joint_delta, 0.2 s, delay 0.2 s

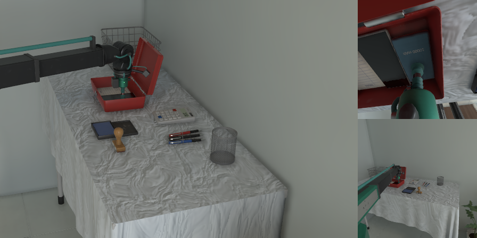R joints -65 89 239 237 0 -89 20, 455 867 35, 0 0 -100, 70 -71 0, 40. Torso joints 524. Camera 1355 -732 815, -35 84 -43, 92 40 4

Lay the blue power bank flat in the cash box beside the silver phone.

R497548493493500452503500
